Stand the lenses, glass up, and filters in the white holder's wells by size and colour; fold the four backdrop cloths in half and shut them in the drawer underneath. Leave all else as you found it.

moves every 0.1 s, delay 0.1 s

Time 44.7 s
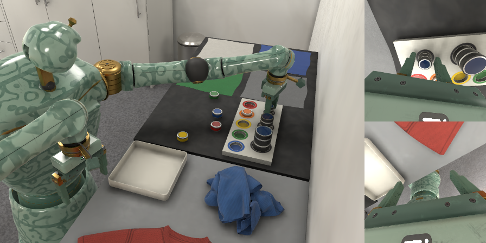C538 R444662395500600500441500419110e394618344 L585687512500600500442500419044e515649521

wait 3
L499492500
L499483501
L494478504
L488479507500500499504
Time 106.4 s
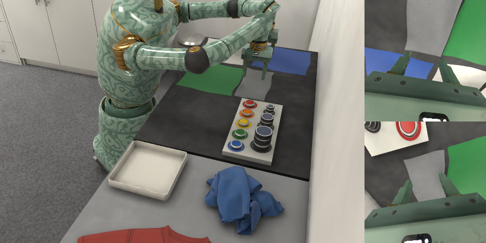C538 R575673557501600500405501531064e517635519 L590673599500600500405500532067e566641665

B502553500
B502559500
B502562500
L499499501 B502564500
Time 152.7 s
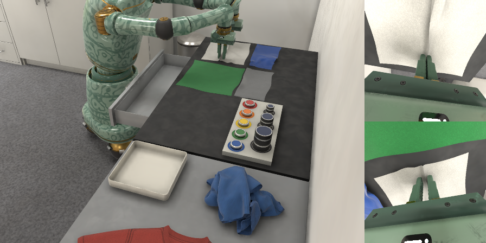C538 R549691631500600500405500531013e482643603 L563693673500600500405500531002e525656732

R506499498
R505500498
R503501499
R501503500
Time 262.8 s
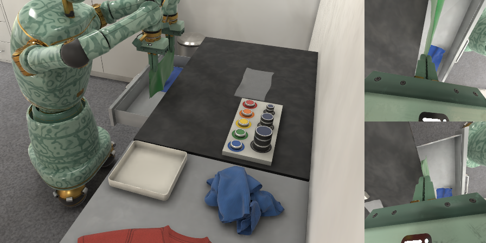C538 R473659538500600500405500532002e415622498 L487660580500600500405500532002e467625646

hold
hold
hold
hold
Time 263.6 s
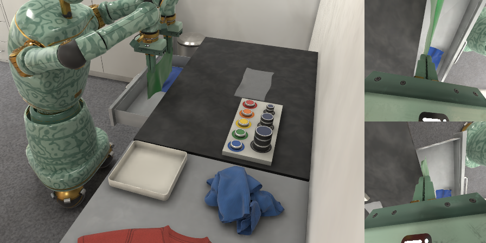C538 R473659538500600500405500532002e415622497 L487660579500600500405500532002e467625646

hold
hold
R499503500 L499503500
R499507500 L499507500
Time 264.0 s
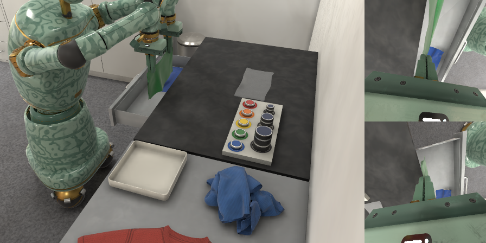C538 R473659538500600500405500532002e415623497 L487660579500600500405500532002e467625646

R499511501 L499511501
R498514501 L499514501
R498516500 L498516500
R498518500 L498518500
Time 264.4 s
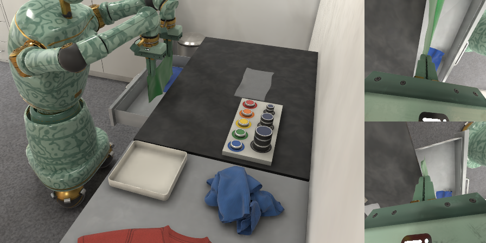C538 R472663538500600500405500532002e416625496 L487665580500600500405500532002e468628647

R499519501 L498519501
R499520501 L498519501
R498519500 L499519500
R498519500500499500500 L499519500
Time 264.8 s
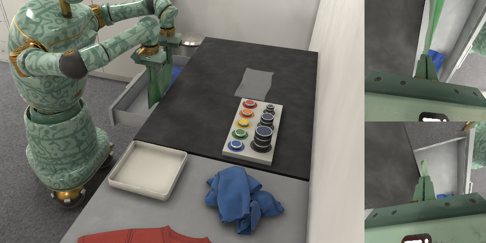C538 R472672538500600500405500532002e416631494 L486673580500600500405500532002e470634648

R498519501 L498519501
R498519501 L498519501
R498519501 L498519500499500501500
R498519501 L498519500
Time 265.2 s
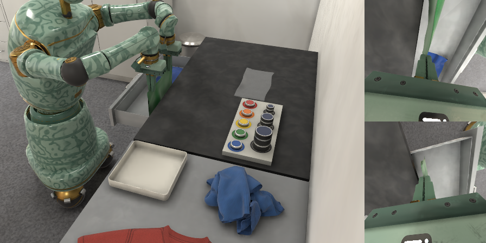C538 R472682538500600500405500532002e416637492 L486683580500600500405500532002e471641649

R497519501 L497518502
R495518501 L495518502
R491517503 L492517503
R489515504500500499500 L489515504500500499500
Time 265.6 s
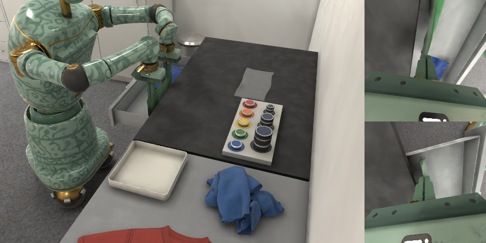C538 R470691539500600500405500532002e416643490 L484692580500600500405500532002e471647651

R487513505 L487513505
R486512505500500499500 L486512505
R486512505e496513494 L486512505500500499500
R486512505499500499500 L485513505
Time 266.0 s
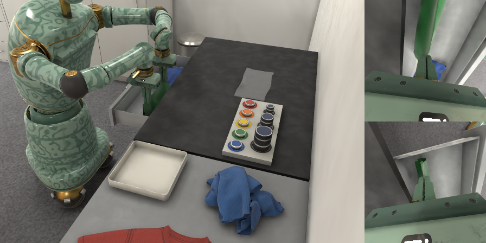C538 R465697541501600500405501532002e414648488 L479698582501600499405501532002e472650654

R486513505 L486514505499500499500e499513507
R486513505500500499500 L486513505e499513506
R485513505500500499500 L486513505500500499500
R486513505500500499500 L486514505500500499500
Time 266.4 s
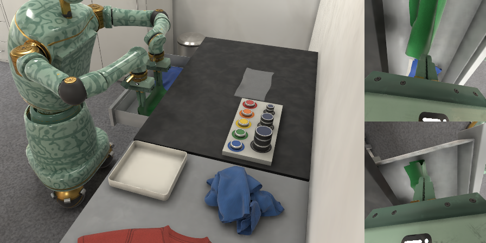C538 R459703543503600499405503532002e412652486 L473704584503600499405503532002e471655657

R487512505500500498500 L486513505499500499500
R486513505 L486513505499500498500
R486513505499499499500 L486513504
R486514505499499499500 L487513505500500499500
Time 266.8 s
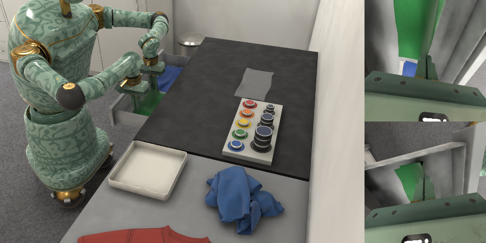C538 R454708544505600499405505532002e411655485 L468710586505600498405505532002e471658659

R487512505500500498500 L487512505500500499500
R488511504 L488512504499500499500
R489510503499500499500 L490510503499500499500
R492507503 L491508503500500499500
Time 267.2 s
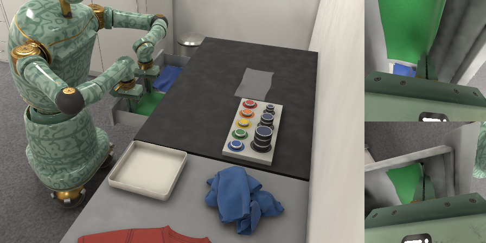C538 R448715546507600498405507532002e409659484 L462716588507600497405507532002e470662661

R493505503 L493505503
R495504502 L495503502
L498502501
R499500500
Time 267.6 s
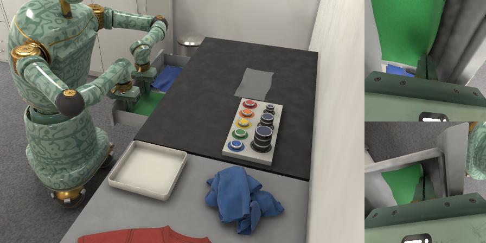C538 R445717547507600497405508531002e409661484 L459718589508600497405508532002e470663661

R499499500500500499500
hold
hold
R499499501500500500510 L499499500500500499510
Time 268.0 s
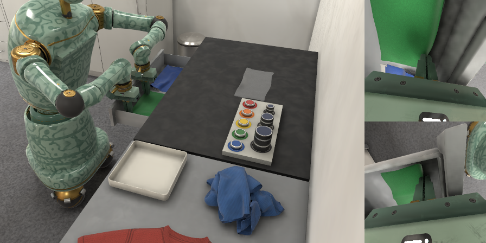C538 R445717547508600497406509532002e409661484 L459719589507600497405508532002e470663661

R498498501500500500518 L499498500500500499516
L499498500
R499498500500500500506 L499498501500500500506
R498498501 L499498501
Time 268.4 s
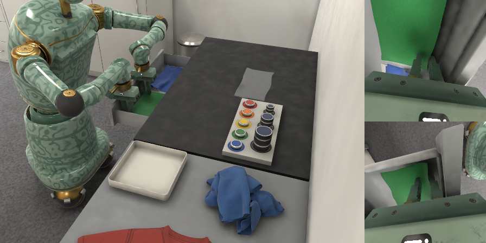C538 R445717548508600497406509532020e409660484 L459718589508600497406509532018e470663661

L499498500
hold
L499499500
hold
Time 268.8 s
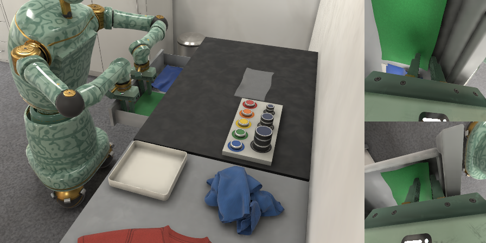C538 R445717548508600497406509532026e409660484 L459718589508600497406509532024e470663661

hold
R498494501 L499494501
R498488501 L499488501
R499481500 L499482500
R500477500 L500477500
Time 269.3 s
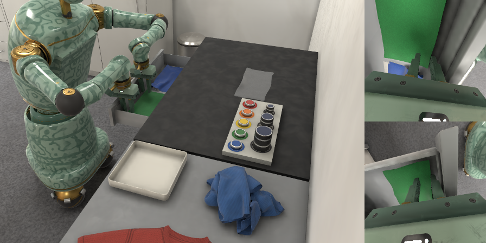C538 R444712548508600497405509531026e409658483 L459713589508600497406509532024e471659661

R500471500500500501500 L500471500500500501500
R501466500501500502500 L501467500501500503500
R503462499502500504500 L503463499502499504500e501475497
R506462497502500505500 L505462498502499504500
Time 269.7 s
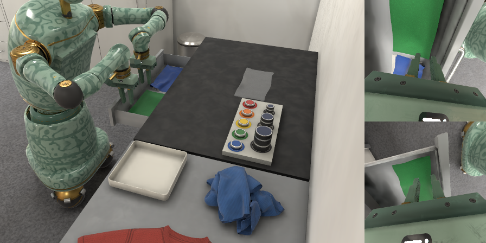C538 R445698547505600499405505531026e410649483 L460699589505600498405505531024e471649660

R512465496501500504500 L511465496501500504500
R519470494501500503497 L518469494501500503500
R527475491500500502500 L526474492
R532479489 L531478490500500500497
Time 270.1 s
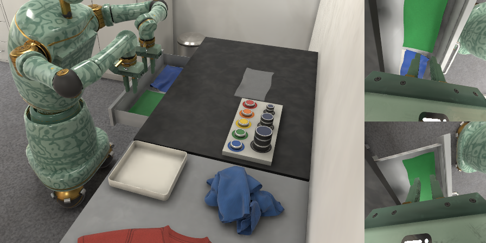C538 R451685545500600500405500531023e411642485 L466687587500600500405500531024e471641659

R532483490 L531482490
R530485490 L530484491
R526487491 L525486492
R521489492500500499497e506495509 L521488493
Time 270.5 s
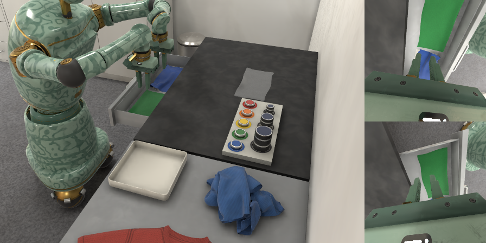C538 R466677541499600500405499531023e415634491 L481678582500600500405500531021e470636653

R516491495 L515492495
R511494496 L511494496
R505497498
L501498500
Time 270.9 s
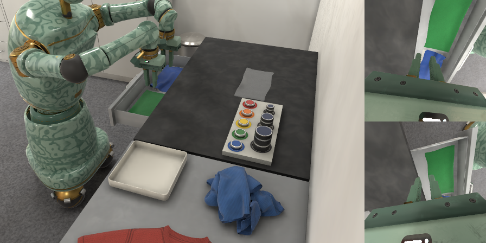C538 R472675539500600501405500531020e416633493 L486676581500600500405500531021e470635650

hold
hold
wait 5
B501501500
B503502500
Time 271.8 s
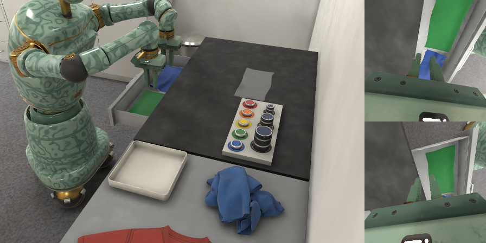C538 R472675539500600500405500531020e416633493 L486676581501600499405501531021e470635650

B504503500
L500500500 B504504500
B505505500
B507506500
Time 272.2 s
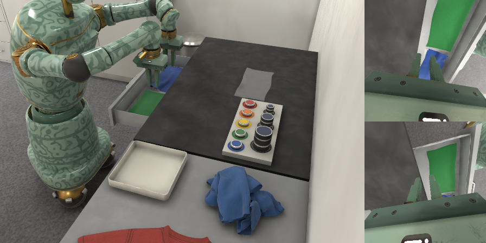C538 R474675540500600500405500531020e419633494 L488676582501600499405501531021e473635651

B508507500
B508507500
B509508500
B510509500
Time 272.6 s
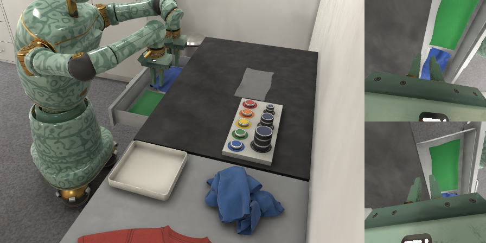C538 R478675542500600500405500531020e422633496 L492676583500600499405501531021e476635652

B511509500
B512510500
B513511500
B513511500
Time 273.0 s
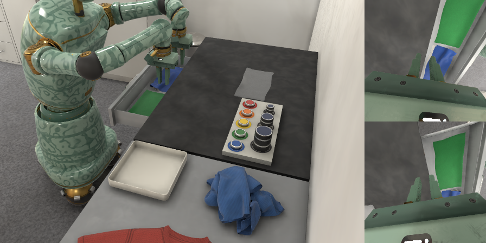C538 R485675544500600500405500531020e430633499 L499676586501600499405501531021e484635655

B513512500
B514512500
B514513500
B514513501
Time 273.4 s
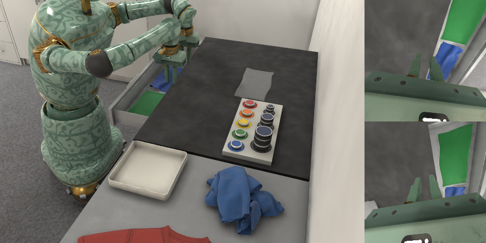C538 R493675548500600501405500531020e437633502 L507676589501600499405501531021e491635659

B515513500
B515513500
B515513500
B515513500
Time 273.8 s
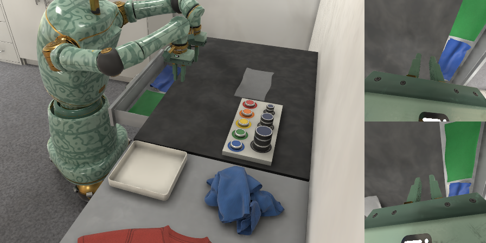C538 R501675551500600500405500531020e445633506 L515676593501600499405501531021e499635662

B515513500
B515513500
B515513500
B515513500
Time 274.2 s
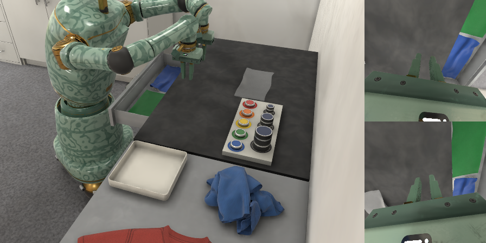C538 R509675554500600500405500531020e453633509 L523676596501600499405501531021e507635665

B514512500
B514512500
B513512500
B512511500
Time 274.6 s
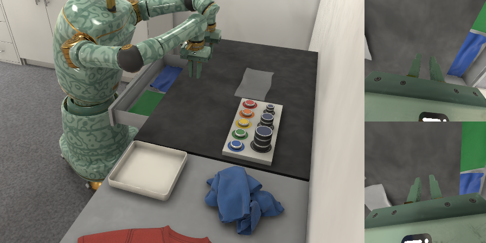C538 R516675558500600500405500531020e461633512 L530676599500600499405501531021e515635669

B512511500
B512510500
B511509500
B510509500
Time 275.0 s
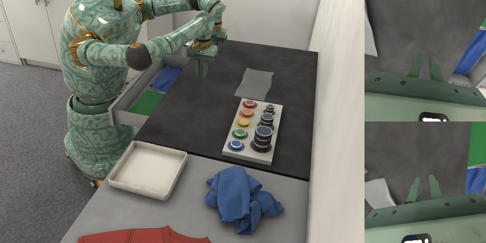C538 R523675560500600500405500531020e467633515 L537676602500600499405501531021e521635671

B509508500
B508507501
B507506500
B506505500
